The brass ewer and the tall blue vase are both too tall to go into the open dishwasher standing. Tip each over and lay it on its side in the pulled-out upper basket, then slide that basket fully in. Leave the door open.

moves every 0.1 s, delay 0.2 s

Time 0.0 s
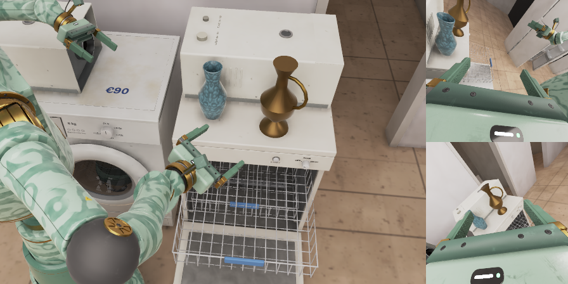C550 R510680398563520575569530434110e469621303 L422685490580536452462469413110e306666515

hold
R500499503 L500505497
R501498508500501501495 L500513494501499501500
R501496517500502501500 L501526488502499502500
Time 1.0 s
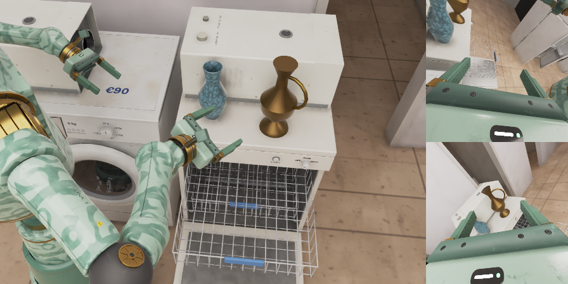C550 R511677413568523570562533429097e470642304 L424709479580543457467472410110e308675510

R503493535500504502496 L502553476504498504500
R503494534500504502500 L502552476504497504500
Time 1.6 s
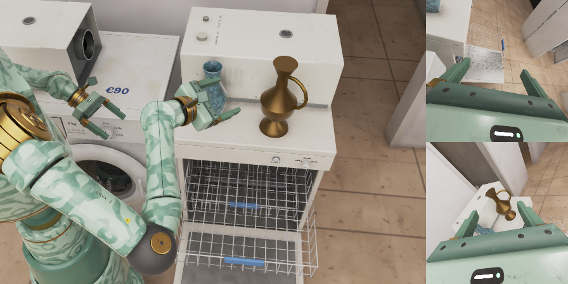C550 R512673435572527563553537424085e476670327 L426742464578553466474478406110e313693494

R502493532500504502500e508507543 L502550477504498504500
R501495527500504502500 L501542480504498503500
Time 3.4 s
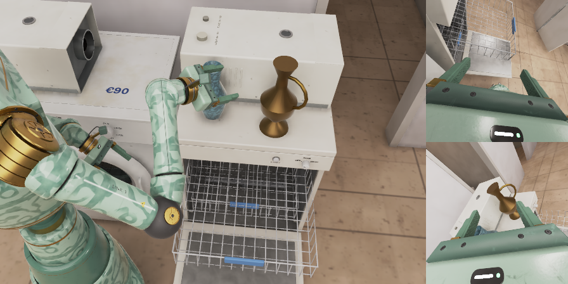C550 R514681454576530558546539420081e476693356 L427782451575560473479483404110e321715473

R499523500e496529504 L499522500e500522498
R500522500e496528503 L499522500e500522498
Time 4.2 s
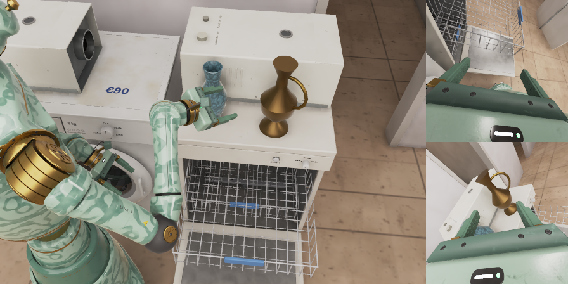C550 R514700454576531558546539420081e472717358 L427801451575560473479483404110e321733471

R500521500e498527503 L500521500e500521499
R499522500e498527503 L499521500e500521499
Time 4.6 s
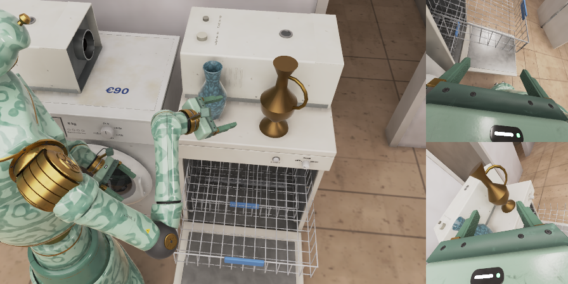C550 R514709454576531558546539420081e471728359 L427810451575560473479483404110e321742471

R500523500e498528504 L500523500e501522499
R499521500e499527504 L500521500e500521499
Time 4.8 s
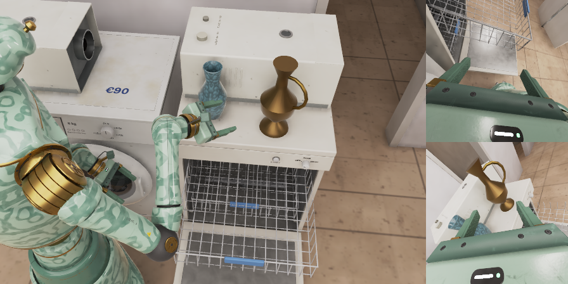C550 R514714454576531558546539420081e471733360 L427815451575560473479483404110e321747471

R499522500e499527504 L500521499e500521499
R500521499500500500500e498527504 L500521499e500521499
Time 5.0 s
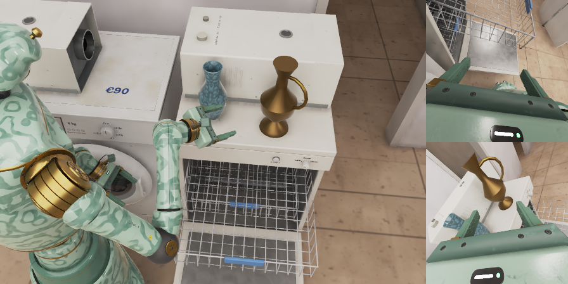C550 R514719454576531558546539420081e471739361 L427819451575560473479483404110e321751471

R500522499e498527504 L500522500e501521499
R500521500e499526504 L500521500e501521499
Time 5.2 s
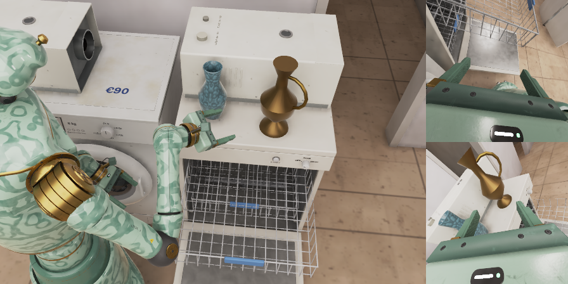C550 R514723454576531558546539420081e470745361 L427824451575560473479483404110e321756471

R500521501e499526505 L500521500e500521499
R500520500e500526505 L500520500e500520498
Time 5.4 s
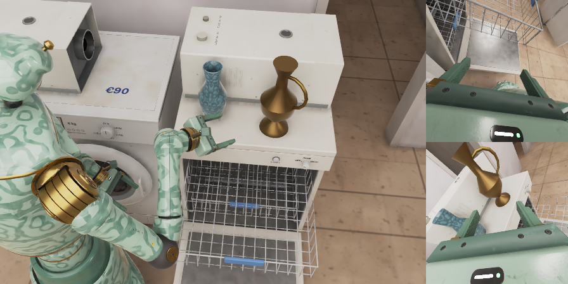C550 R514728454576531558545539420081e470751362 L427829451575561473479483404110e321760470

R500520500e499526505 L500520500e500520499
R499521500e498527504 L500521500e501520499
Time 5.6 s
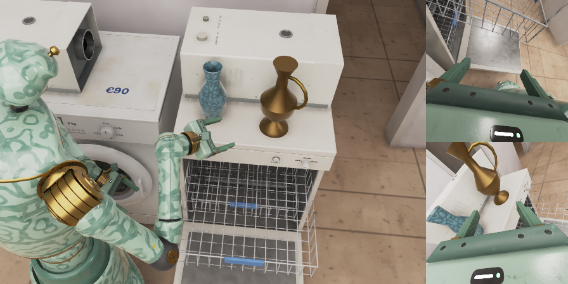C550 R514733454575531558545539420081e470759363 L427834451575561473479483404110e322767470

R499522500e497527505 L500521500e501520499
R500520500e498527505 L500520500e500520499
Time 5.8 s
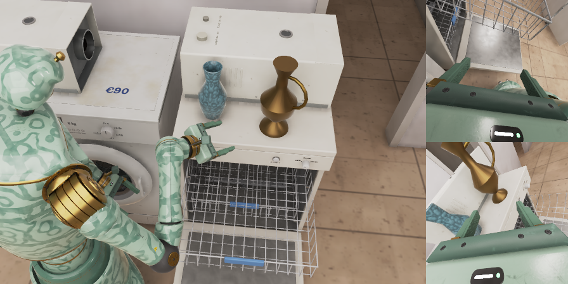C550 R514738454576531558546539420081e469765364 L427839451575561473479483404110e322771470

R500519499e498527506 L500520500e500520499
R499518499e499527507 L500518500e500520498
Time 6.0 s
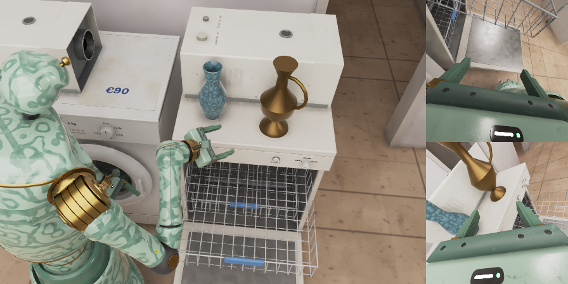C550 R514741454575531558545539420081e469768365 L427842451575561473479483404110e322773470

R499515500e501526509 L500515500e498519496
R499510500e500520508 L500511500e499514496
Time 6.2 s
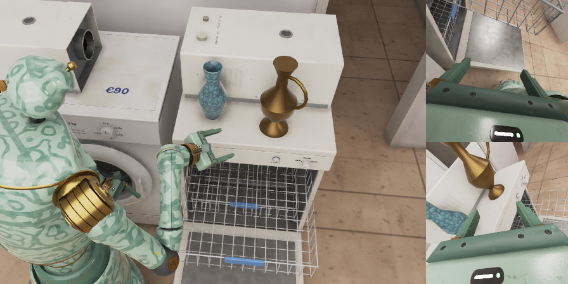C550 R514745454576531558545539420081e469773366 L427846451575561473479483404110e322777470

R500506500e497513506 L500507500e500508498
R500502499e495507503 L500503500e501503499
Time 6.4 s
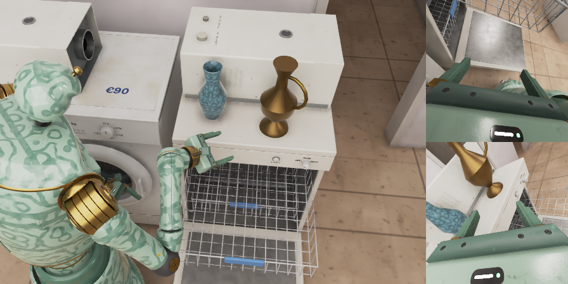C550 R514748454575531558545539420081e469779368 L427849451575561473479483404110e321781469

R499501499 Le501501499
hold
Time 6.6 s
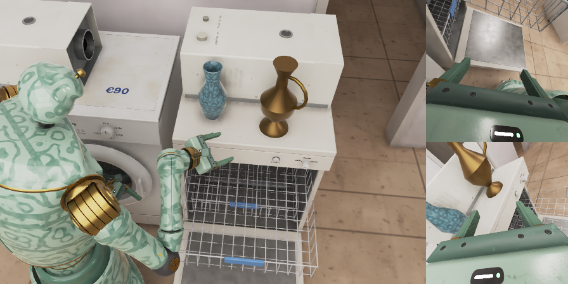C550 R514749454576531558545539420081e468782369 L427850451575561473479483404110e321783468

hold
R502501503497501499500
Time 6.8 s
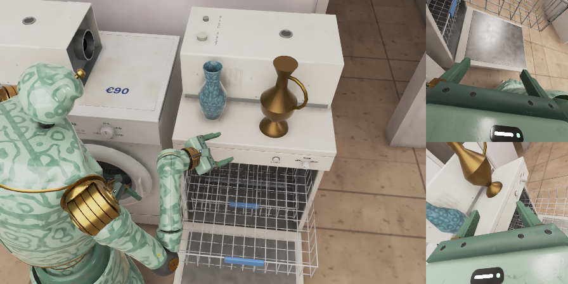C550 R514749453576531558545539420081e468782369 L427850451575561473479483404110e321784468

R504501507493501499500
R507500514488500499500
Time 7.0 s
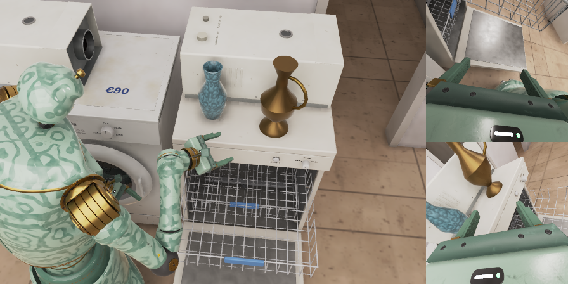C550 R514749454576531558545539420081e468782369 L427850451575561473479483404110e321784468

R507498520484499499500
R503495529482497499500
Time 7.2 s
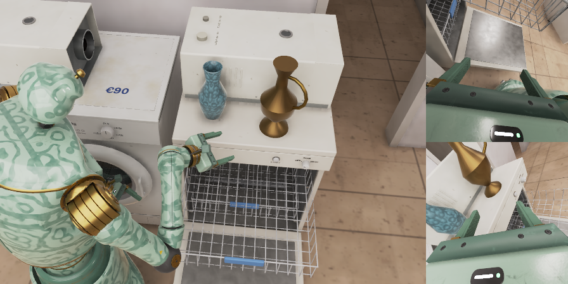C550 R515749456577534555545533417081e469781372 L427850451575561473479483404110e321784468

R498491535483495500500 L500500500
R491485540484492501500
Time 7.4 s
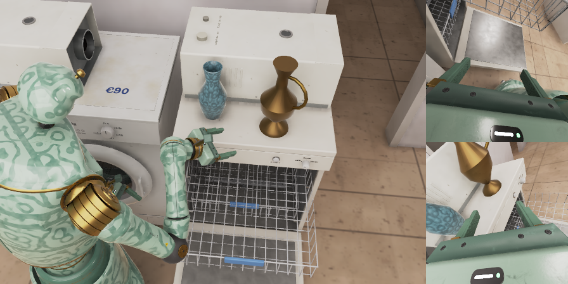C550 R516749460576539551546522414081e474778378 L427850451575561473479483404110e321784468

R485480543485489501500
R480475544488487502500e517463544
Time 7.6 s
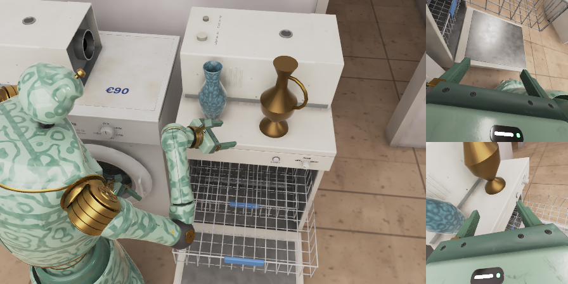C550 R515747468575545549550511414081e479773386 L427850451575561473479483404110e321784468

R478470543491487503500e513461542
R476466539493487504500e508460540
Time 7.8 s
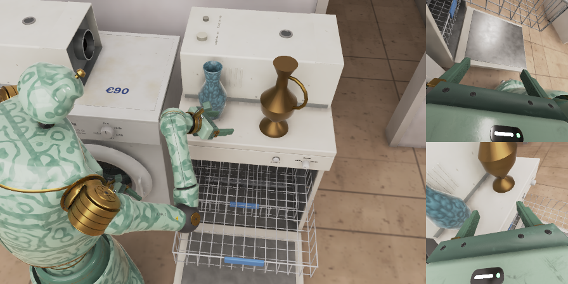C550 R512742478570551550557502418081e483766396 L427850451575561473479483404110e321784468

R473463535495487505500e504460537
R470461531497487506500
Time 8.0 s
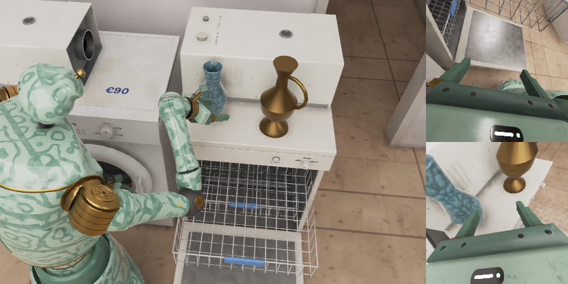C550 R507736486565555552564498423081e486758405 L427850451575561473479483404110e321784468

R471463526498488506500
R476470519499491505500
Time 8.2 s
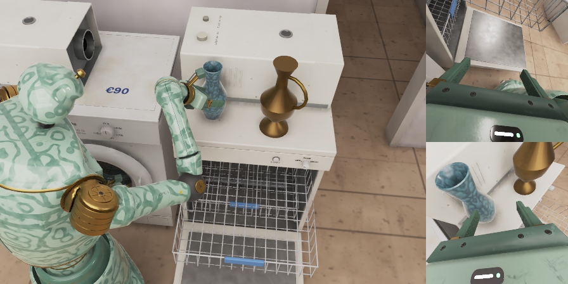C550 R501728493558560555571497429081e488749413 L427850451575561473479483404110e321784468

R483480511499494503500
R491489505500496501500
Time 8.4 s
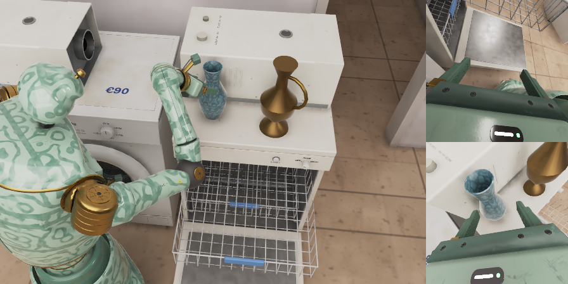C550 R495721498551563559576499435081e487741420 L427850451575561473479483404110e321784468

hold
hold
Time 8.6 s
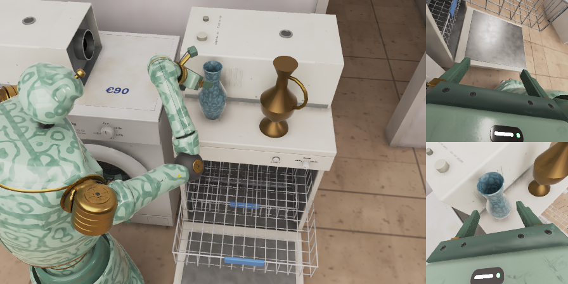C550 R492717500548564560579499438081e486737423 L427850451575561473479483404110e321784468

hold
R504504506
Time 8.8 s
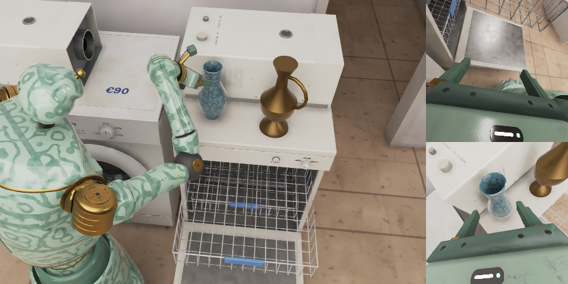C550 R492717500547564561579500439081e486736424 L427850451575561473479483404110e321784468

R508509514
R512516521
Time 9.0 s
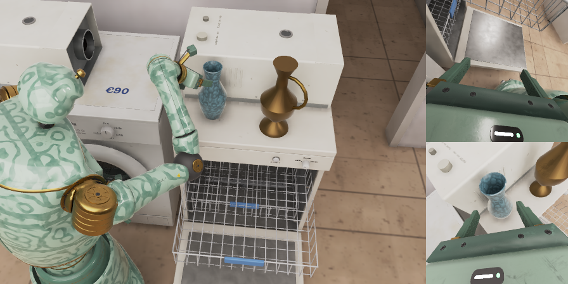C550 R492717501547564561579500439081e486736424 L427850451575561473479483404110e321784468

R514521524
R515523522e485513507
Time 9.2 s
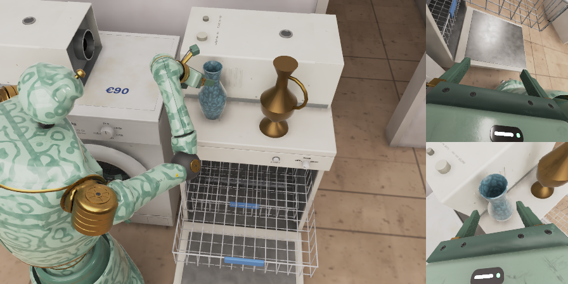C550 R494719505547564561579500439081e484738425 L427850451575561473479483404110e321784468

R515522520500499500500
R514519516
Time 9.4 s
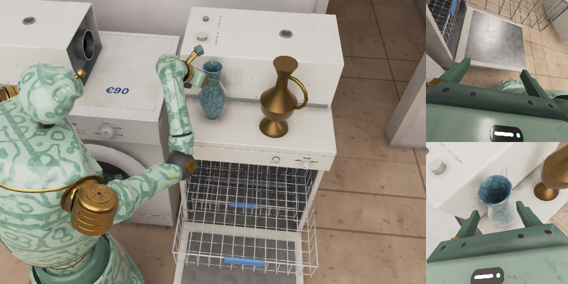C550 R497724510547564560579500439081e480741427 L427850451575561473479483404110e321784468

R511515514501500500489
R507511510
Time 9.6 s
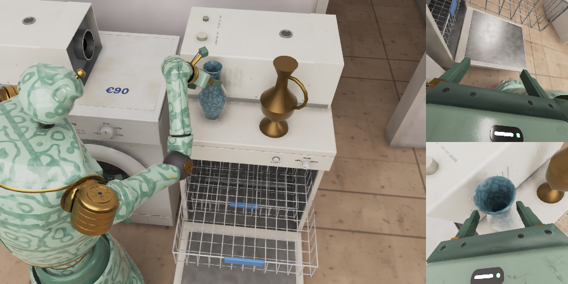C550 R501728514546565561580500439081e477743428 L427850451575561473479483404110e321784468

R504506506500500499460
R503503502500500499460
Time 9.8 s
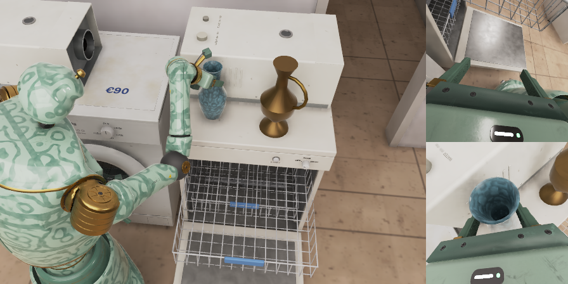C550 R503731517546565561579500439070e475745429 L427850451575561473479483404110e321784468

R500503502500500501490
R501504502500500501490 L500500500
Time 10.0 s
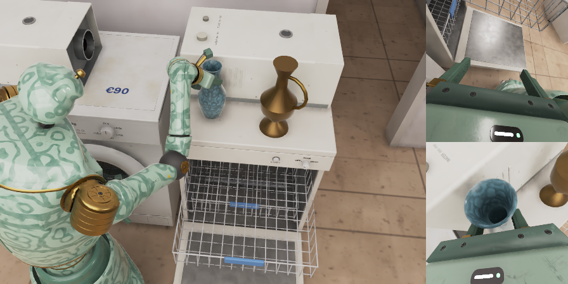C550 R504732517547564561579499439050e474745430 L427850451575561473479483404110e321784468

R500504502500500501490
hold
